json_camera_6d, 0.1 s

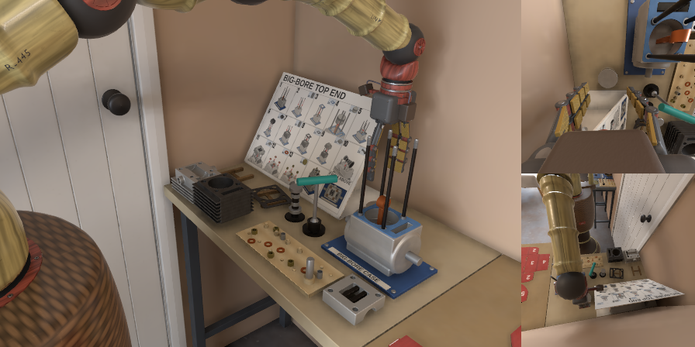R 282 -13 989, -2 89 45, -79 26 -55, 78. Base. Camera 562, 0 -90 -44
{"arm": {"position": [0.282, -0.013, 0.989], "rotation": [0.612, 0.362, -0.703, -0.790, 0.263, -0.553], "gripper": 0.078}, "base": [0.000, 0.000, 0.000]}

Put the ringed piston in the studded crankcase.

{"arm": {"position": [0.283, 0.032, 1.011], "rotation": [0.612, 0.351, -0.709, -0.791, 0.270, -0.549], "gripper": 0.078}, "base": [0.000, 0.000, 0.000]}
